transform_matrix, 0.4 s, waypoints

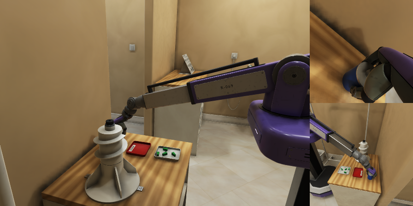R 793 -201 50, -6 -1 -100, 100 -1 -6, 50, tips 15 18 122, 21 82 123, 4 83 123, -12 80 120, -28 81 107. Camera 304 723 584, 27 -91 -30, -96 -29 2
matrix: 0.005 0.998 -0.064 0.793 1.000 -0.006 -0.011 -0.201 -0.011 -0.063 -0.998 0.050; gripper: 0.050; thumb: 0.015 0.018 0.122; index: 0.021 0.082 0.123; middle: 0.004 0.083 0.123; ring: -0.012 0.080 0.120; little: -0.028 0.081 0.107

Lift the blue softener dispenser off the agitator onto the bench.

matrix: 0.005 0.998 -0.063 0.793 1.000 -0.006 -0.011 -0.200 -0.012 -0.063 -0.998 0.050; gripper: 0.035; thumb: 0.021 0.065 0.100; index: 0.020 0.057 0.121; middle: 0.005 0.065 0.119; little: -0.028 0.082 0.107
